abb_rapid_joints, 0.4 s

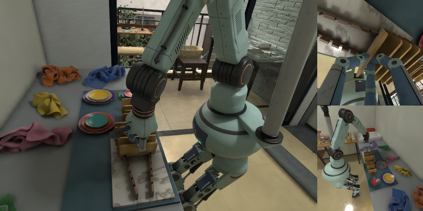R joints -31 19 115 -21 47 138, 354 172 108, 0 -21 -98, 0 -98 21, 2, tips 0 -12 147, 6 5 146, -5 5 146. Torso joints 243. Base. Camera 439 627 548, -24 -81 -53, -97 23 9
MoveAbsJ [-31.3,19.1,114.8,-21.5,46.6,137.5], vmax, fine, tool0;
g_MoveTo 1.6;
Set_thumb [0.0,-11.5,146.6];
Set_index [5.5,5.1,145.6];
Set_middle [-5.2,5.1,146.2];
Set_torso [243.3];
Set_base [0.0,0.0,0.0];

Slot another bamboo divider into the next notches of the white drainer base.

MoveAbsJ [-26.0,16.1,118.9,-12.5,39.3,125.9], vmax, fine, tool0;
g_MoveTo 7.0;
Set_thumb [0.0,5.4,136.9];
Set_index [-12.1,-6.8,132.1];
Set_middle [13.1,-7.9,131.8];
Set_base [-0.2,-0.1,0.0];
